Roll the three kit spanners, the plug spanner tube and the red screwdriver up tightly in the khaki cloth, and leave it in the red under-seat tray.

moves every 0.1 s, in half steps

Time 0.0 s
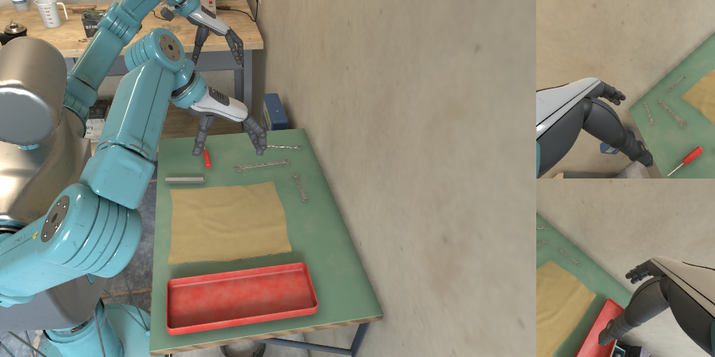C542 R486617401500600500599500517096t515488623i521606624m504606625e452594328 L470618494500600500401500483096t515512623i521394624m504394625e399610528

hold
R500502500 L500502500
Re499496498 Le498496501
Re499492496 Le494492502
R500500500e498486494 Le493486504
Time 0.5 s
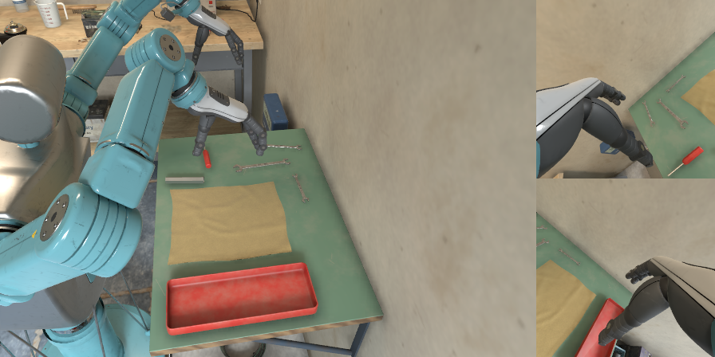C542 R486617401500600500599500517096t515488623i521606624m504606625e452593327 L470618494500600500401500483096t515512623i521394624m504394625e398609528

Re500484494 L500502500e489484505
R502502499e498480492 Le487480506
Re498478492 Le487478506
Re498476492 Le487476506
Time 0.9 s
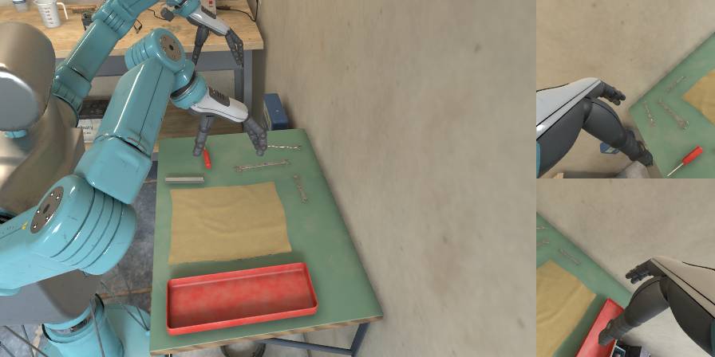C542 R486618401500600500599500517096t515488623i521606624m504606625e451589326 L470618494500600500401500483096t515512623i521394624m504394625e396605529

Re498474494 Le485474505
Re498474494 Le487474504
Re498474494 Le487474504
R500500500e498476494 Le488474503
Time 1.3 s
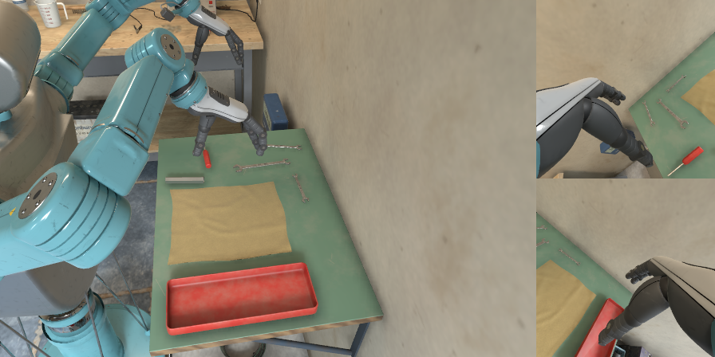C542 R486618401500600500599500517096t515488623i521606624m504606625e451583325 L470618494499600500401499483096t515512623i521394624m504394625e393599530

Re499478496 L500500500e490478503
Re499482496 L500498500e492480502
R500500500e499484498 Le492484502
Re499488498
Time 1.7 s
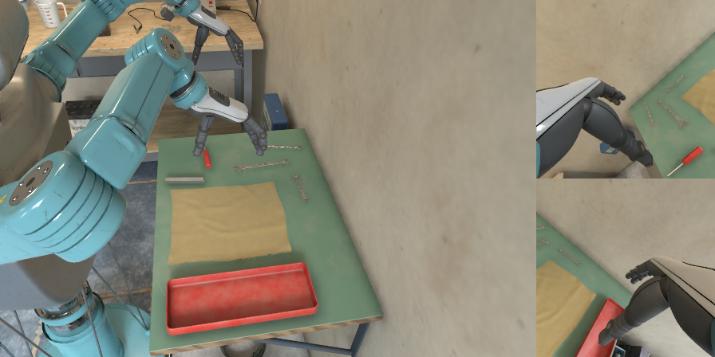C542 R486618401500600500599500517096t515488623i521606624m504606625e451579324 L470618494499600500401499483096t515512623i521394624m504394625e391595531

R498498501 L500498500
hold
hold
hold
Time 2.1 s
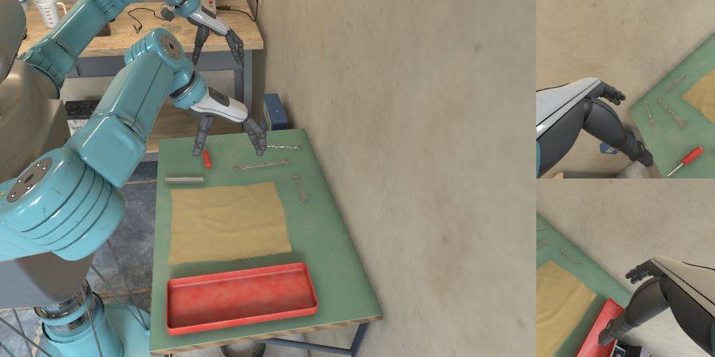C542 R486618401500600500599500517096t515488623i521606624m504606625e451578324 L470618494500600500401499483096t515512623i521394624m504394625e391594531

R500498500
hold
B500501498
B500504489
B500510475
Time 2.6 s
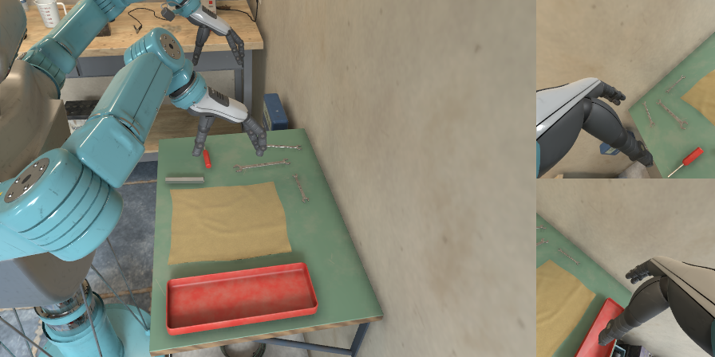C542 R485617400500600500599500516096t515488623i521606624m504606625e449578323 L471618493500600500401500484096t515512623i521394624m504394625e392594531

B500516460
B500521448
B500525438
B500527432
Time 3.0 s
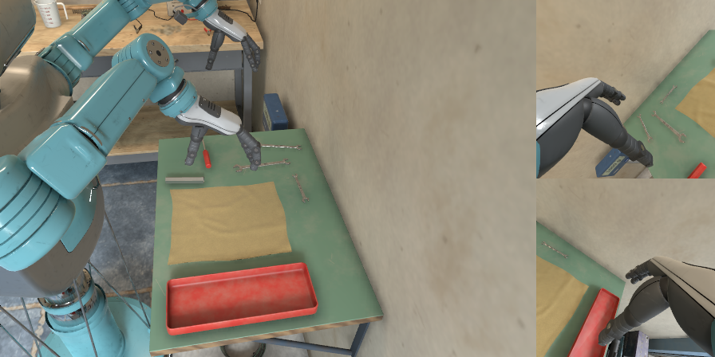C542 R483617390500600500600500500096t515488623i521606624m504606625e436578320 L483618485500600500400500499096t515512623i521394624m504394625e410594534

B500528431
B500527434
B501524439
B501520449
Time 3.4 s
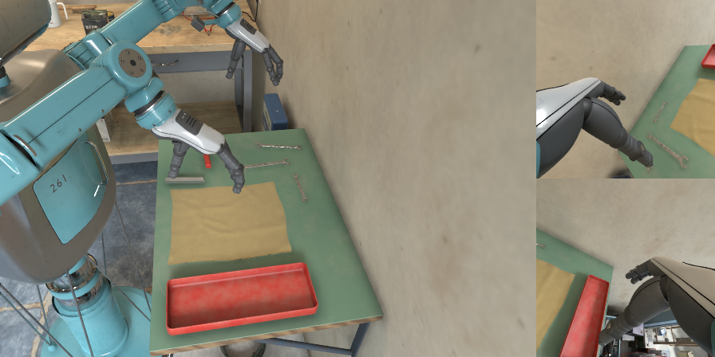C542 R477617378500600500598500480096t515488623i521606624m504606625e416578319 L496618471499600500402499520096t515512623i521394624m504394625e435594533

B500515462
B499509476
hold
hold
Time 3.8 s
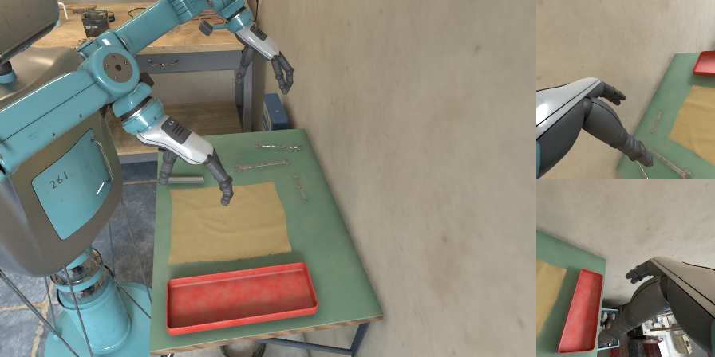C542 R474617373500600500596500472096t515488623i521606624m504606625e409578319 L500618464499600500404499528096t515512623i521394624m504394625e445594532

hold
hold
hold
hold
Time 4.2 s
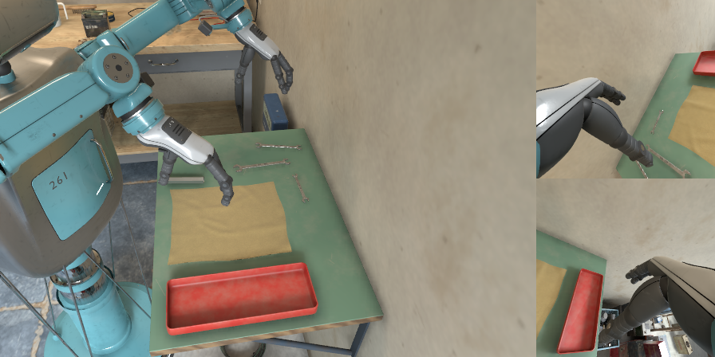C542 R474617373500600500596500473096t515488623i521606624m504606625e409578319 L500617464500600500404500527096t515512623i521394624m504394625e444594532

hold
hold
Li499500500m500508500
Li497500500m500530494
Li495500500m501553474
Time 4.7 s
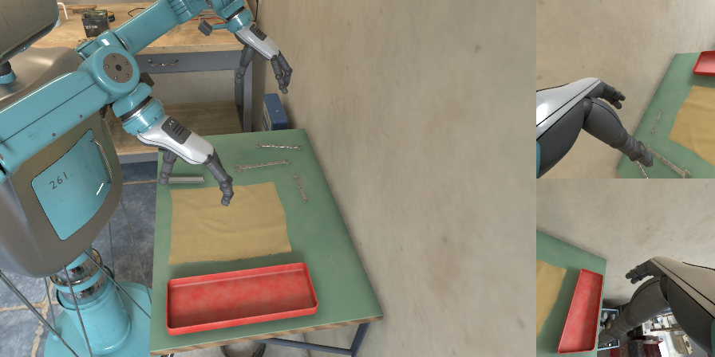C542 R474617373500600500596500473096t515488623i521606624m504606625e409578319 L500617464500600500404500527092t515512623i519394624m504415622e444594532

Li495500500m502551453
Lm501530457
Lm501509476
Lm501501492
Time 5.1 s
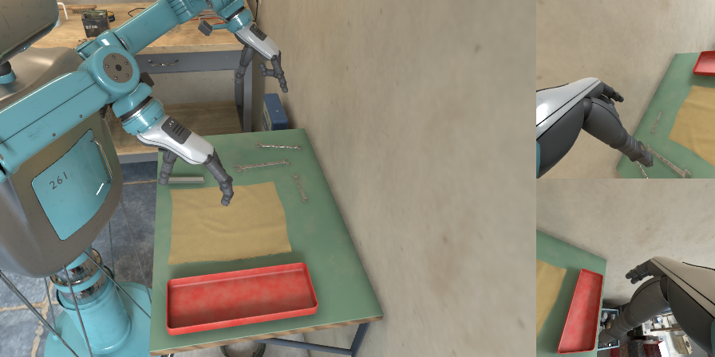C542 R474617373500600500596500473096t515488623i521606624m504606625e409578319 L500617464500600500404500527072t515512623i515395624m506456576e444594532

hold
Lm500501499
R499502502502500501500
R498504509507502502500
R497510518516504504500
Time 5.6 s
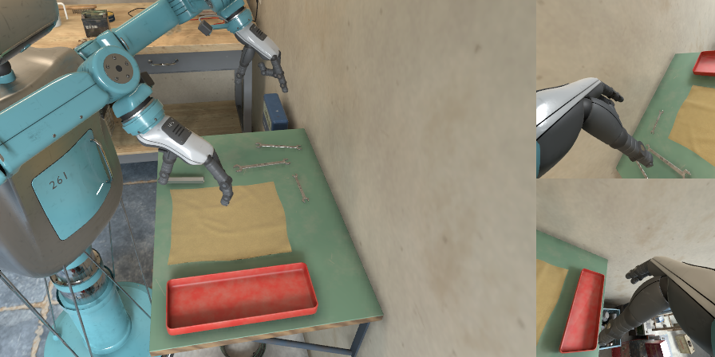C542 R474618374499600502596501472096t515488623i521606624m504606625e409579319 L500617464500600500404500527072t515512623i515395624m506457575e444594532

R493516531526506509500e501506496
R488518543537508512500e501506496
R485518555546512515500e502512493
R482516566556516521500e506518492
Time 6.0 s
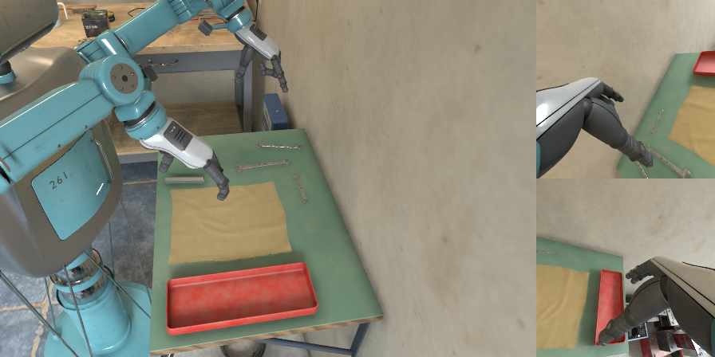C542 R471621384492596527593517468096t515488623i521606624m504606625e410581318 L500617464500600500404500527072t515512623i515395624m506457575e444594532

R480510573565522529500e506520492
R480498579573528535500e505522490
R480488581580534543500e507530488
R484470580584542552500e507530488
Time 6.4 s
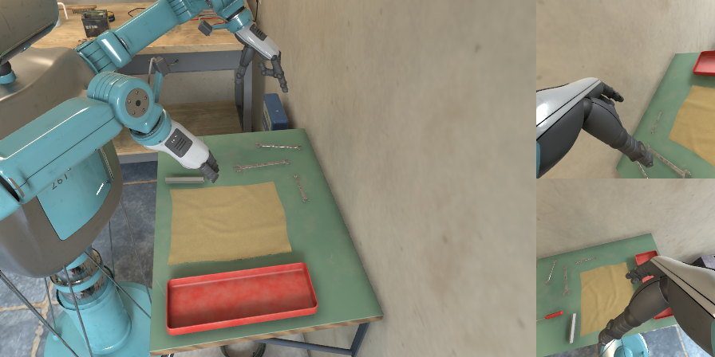C542 R466620402482565574577556470096t515488623i521606624m504606625e411585316 L500617464500600500404500527072t515512623i515395624m506457575e444594532

R492456571590548563500e504530486
R506442561593552573500e504532486
R523434543594556583500e504534486
R542430523596560592500e504538486
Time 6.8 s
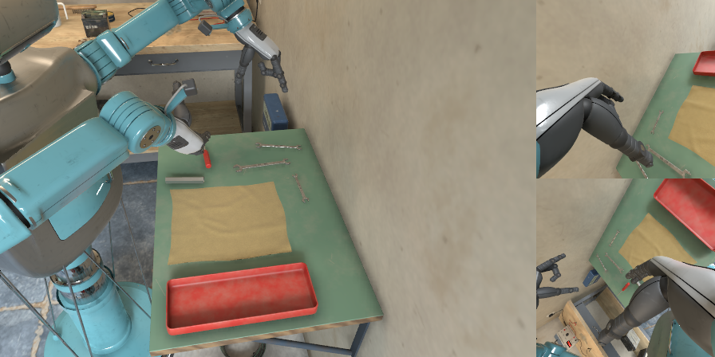C542 R468606417500498600529596502096t515488623i521606624m504606625e412592314 L500617464500600500404500527072t515512623i515395624m506457575e444594532

R561434501597560602500e505540488
R573448480598558611500e505542490
R583466469594554614500e508544493
R582492467593548614500e513540500
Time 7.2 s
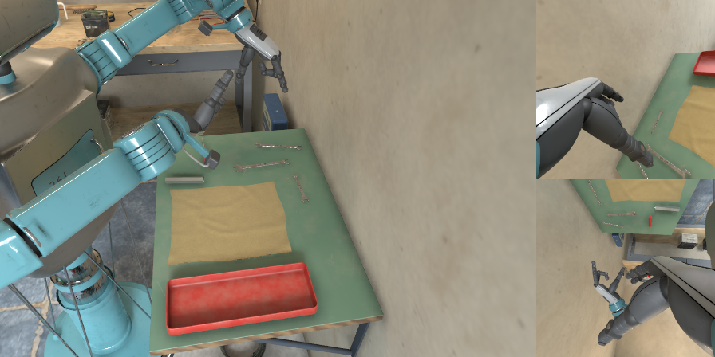C542 R485593413561460568472569567096t515488623i521606624m504606625e414600312 L500617464500600500404500527072t515512623i515395624m506457575e444594532

R578520475588542614500
R572548483582540613500
R563574487577538613500
R550600485574542616500e522548518
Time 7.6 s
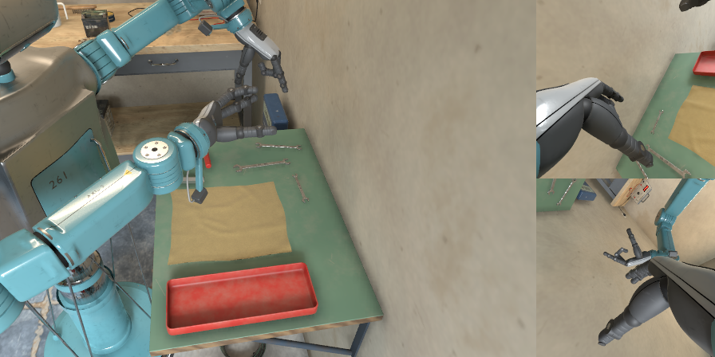C542 R502604407596501527473488595096t515488623i521606624m504606625e418609315 L500618464500600500404500527072t515512623i515395624m506457575e444594532

R536616475567546614500e517550514
R520622461554550603500e509548508
R506614450541552590500
R492604444534552578500
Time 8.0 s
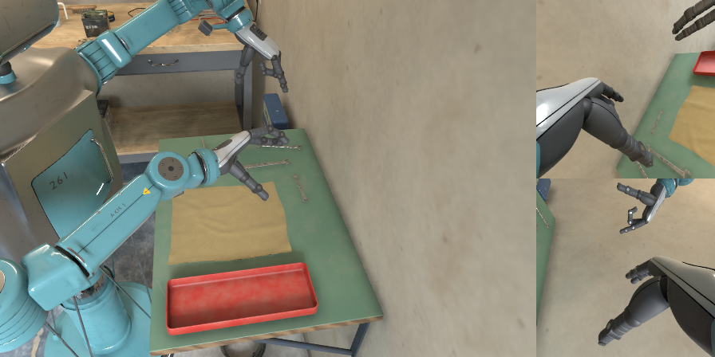C542 R507631399577564508533450580096t515488623i521606624m504606625e420618316 L500617464500600500404500527072t515512623i515395624m506457575e444594532

R482598441526552567500
R475590443520548561500e493534496
R466580448517546556500e493532496
R461572453513542550500e493526496
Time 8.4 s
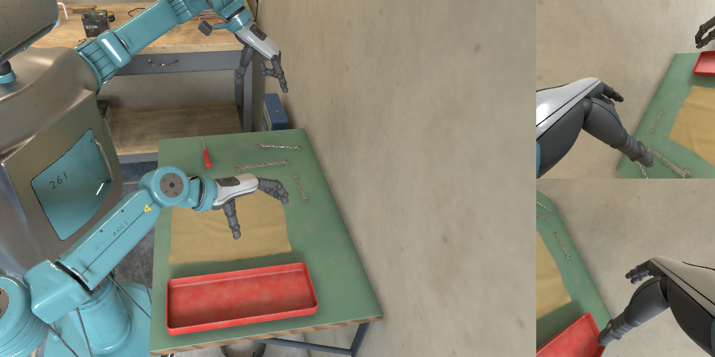C542 R500652386541591500578465551096t515488623i521606624m504606625e418626315 L500618464500600500404500527072t515512623i515395624m506457575e444594532

R459562460509538543500e493522496
R461554466507534538500e496520499
R462544472506530534500e496516499
R468534476504524528500e496512499
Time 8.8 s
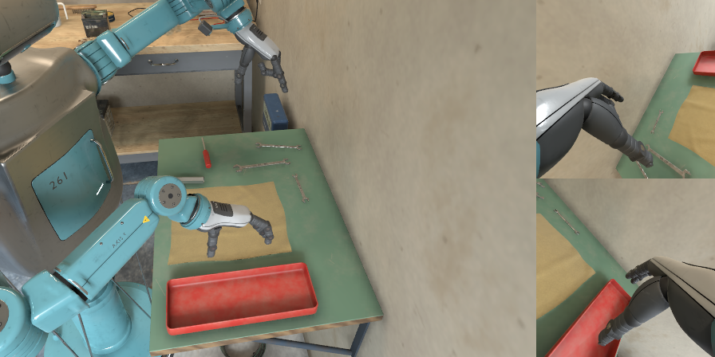C542 R490664379512599500596488527096t515488623i521606624m504606625e417630314 L500618464500600500404500527072t515512623i515395624m506457575e444594532

R474526483502518520500e498510501
R480520487500514515500e498508501
R488512493501508510500
R495504497
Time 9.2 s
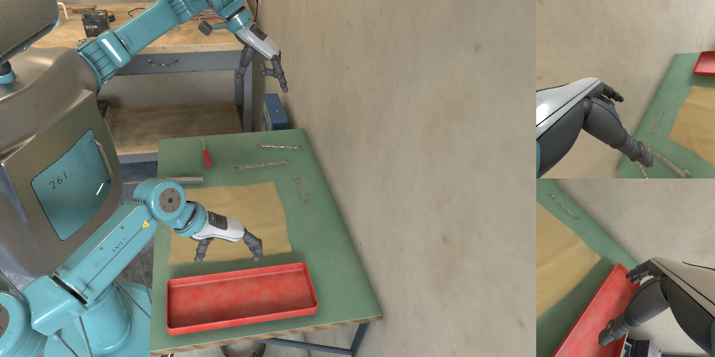C542 R485668376501600500599499516096t515488623i521606624m504606625e416632314 L500617464500600500404500527072t515512623i515395624m506457575e444594532

hold
hold
hold
Rt500502501i500498501m500497500 L500520506500508500500t500497501i500508502
Rt500508501i500492501m500492500 L500542515500520500500t500492502i500514502
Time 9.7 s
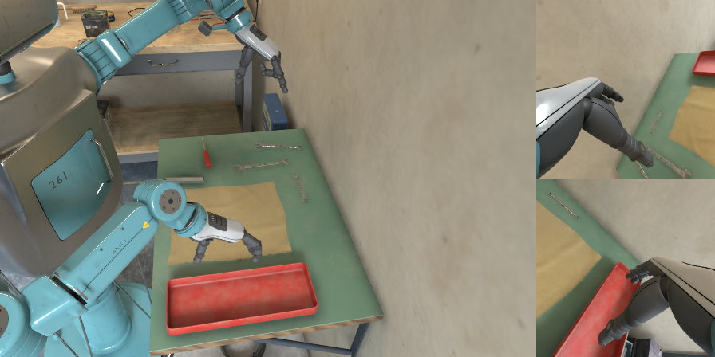C542 R485668376500600500599500516096t515488623i521605624m504606625e416632314 L500619464500600500404500530070t515512623i515396624m506457575e444595533

R500500500498502501500t500511501i500489501m500488500 L501570523500532500500t500489501i500516497
Rt500512500i500487500m500488500 L500588529500540500500t500488501i500512494
Rt500512500i500489500m500488500 L500602534500546500500t500491498i500510487
Rt500512500i500489500m500488500 L500606534500548500500t500491493i501511486
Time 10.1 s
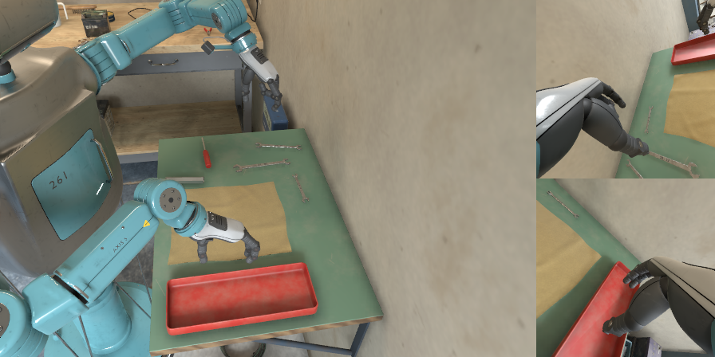C542 R485668376500600500599500515073t515503624i521590625m504591625e416632315 L500637470500600500416499555047t515498625i515416619m506457575e438606540

Rt500514500i500488500m500488500 L500608534500548500500t500489486i501510489
Rt500513500i500489500m500488500 L502608535500548500500t500489484i501510495
Rt500511500i500488500m500488500 L503608537500550500500t500490488i501509498
Rt500508500i500495500m500495500 L500608535500550500500t501489494i501505500
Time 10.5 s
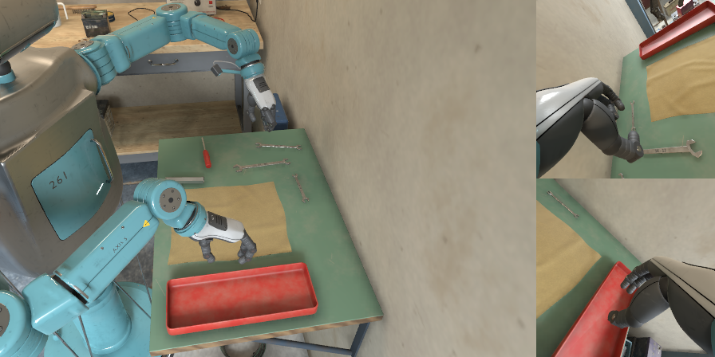C542 R485668376500600500599500515043t515518624i521576626m504576625e416632315 L500660478499600500441499581026t516484608i517429608m506457575e434613544

Rt500502500i500495500m500495500 L500602534499548498500t501490498i500504500
Rt500502500 L500592529499544498500t500496499i500502500e514514492
Rt500503499i500495499 L501574523500534500500t500499500e519508488
Rt500501500i500499500 L501552516500524500500t501500500
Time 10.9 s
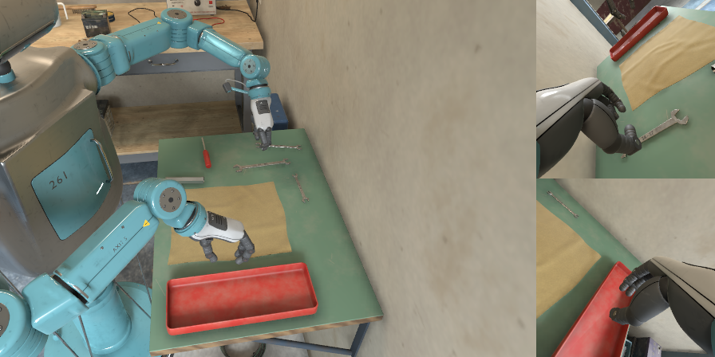C542 R485668376500600500599500515034t515522624i521570625m504571625e416632315 L500679484499600500468500595016t516476606i517433608m506457575e436617543

Rt500503500i500498500m500498500 L501528510501514498500t501497500
Rt500500501i500502500m500499500 Lt500499499i500502499
Ri500501500m500501500 Lt500497499i501505498m500500498
Rt500499500m500501500 Lt500499500i500501500m500499500
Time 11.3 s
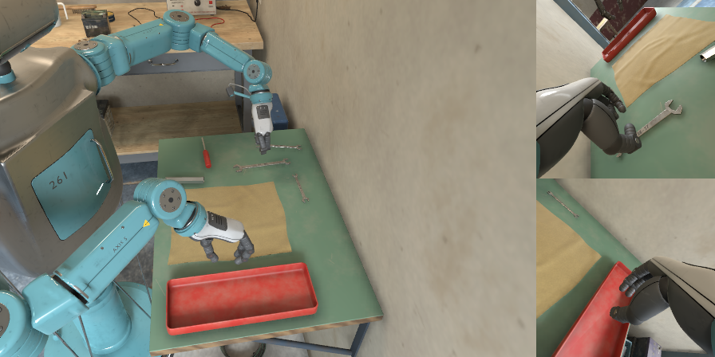C542 R485668376500600500599500515032t515523625i521570625m504570625e416632315 L500683485500600500474500597014t517474606i518435607m506457574e437618542

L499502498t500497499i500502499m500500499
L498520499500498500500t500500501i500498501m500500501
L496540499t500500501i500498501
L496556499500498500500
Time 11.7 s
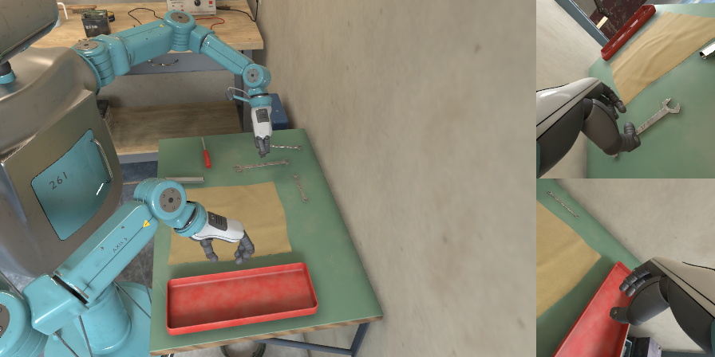C542 R485668376500600500599500515033t515523624i521571625m504571625e416632315 L500687485500600500473500596012t517473606i518434607m506457574e437619542

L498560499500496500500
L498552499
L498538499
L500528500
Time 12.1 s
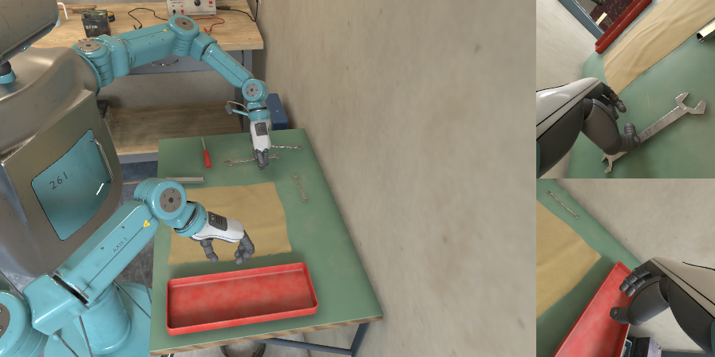C542 R485668376500600500599500515033t515523624i521571625m504571625e416632315 L499698485500600500472500596013t517473607i518433608m506457574e439622541

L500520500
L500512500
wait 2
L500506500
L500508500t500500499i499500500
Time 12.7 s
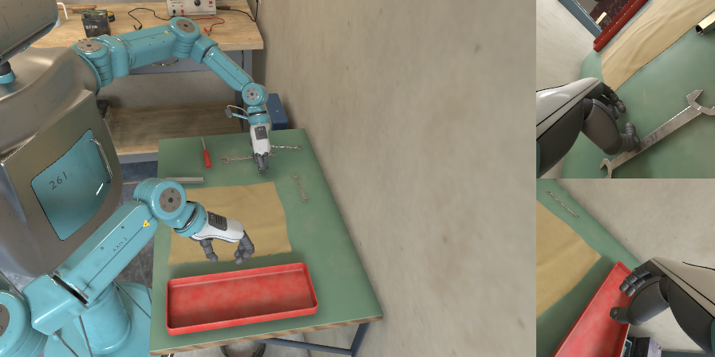C542 R485668376500600500599500515033t515523624i521571625m504571625e416632315 L499701484501600500472500596013t517473607i518434607m506457574e439623540

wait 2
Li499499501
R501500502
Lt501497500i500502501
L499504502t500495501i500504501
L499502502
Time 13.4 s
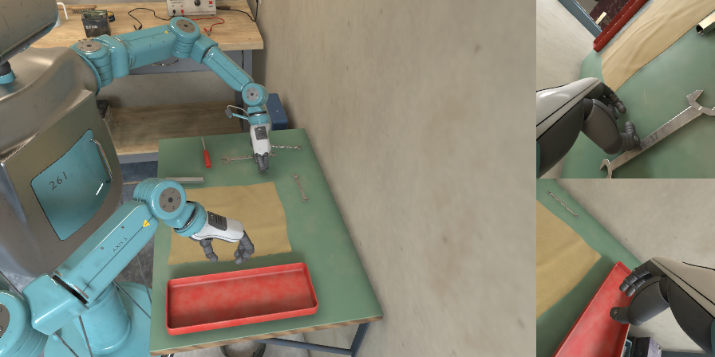C542 R485668376500600500599500515033t515523624i521571625m504571625e416632315 L500700484501600500472500596009t517470606i518436607m506457574e439623540

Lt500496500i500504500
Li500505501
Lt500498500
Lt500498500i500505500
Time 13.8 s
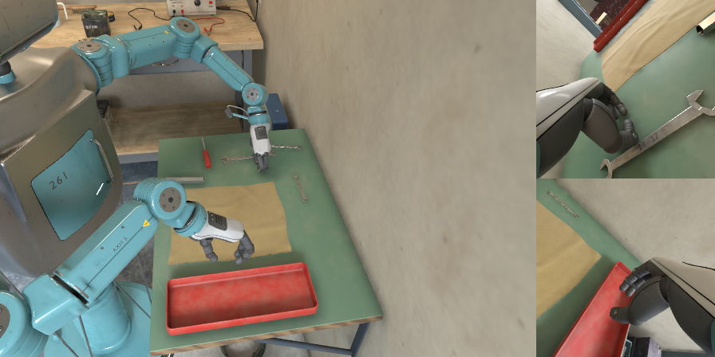C542 R485668376500600500599500515033t515523624i521571625m504571625e416632315 L500700484501600500472500596003t517467606i518441608m506457574e439623540

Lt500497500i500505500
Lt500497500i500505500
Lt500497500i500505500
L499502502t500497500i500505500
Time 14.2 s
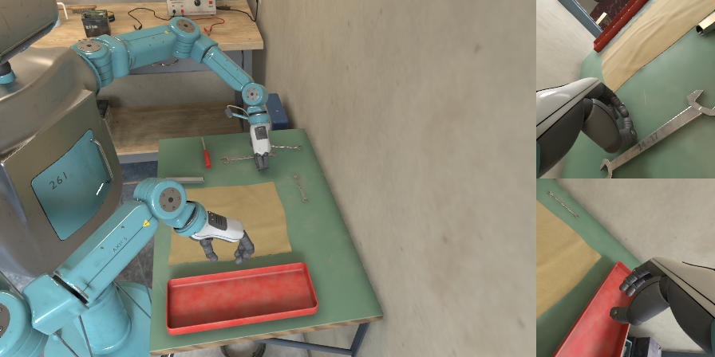C542 R485668376500600500599500515033t515523624i521571625m504571625e416632315 L500700484501600500472500596000t517463607i519446608m506457574e439623540

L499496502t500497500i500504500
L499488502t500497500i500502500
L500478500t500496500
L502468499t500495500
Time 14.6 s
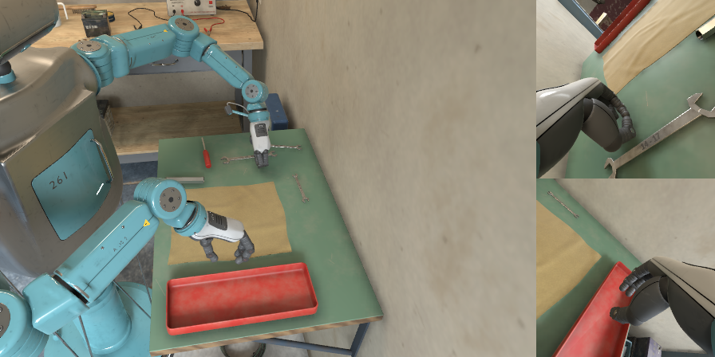C542 R485668376500600500599500515033t515523624i521571625m504571625e416632315 L499697485500600500472500596000t517460607i519448608m506457574e439622541

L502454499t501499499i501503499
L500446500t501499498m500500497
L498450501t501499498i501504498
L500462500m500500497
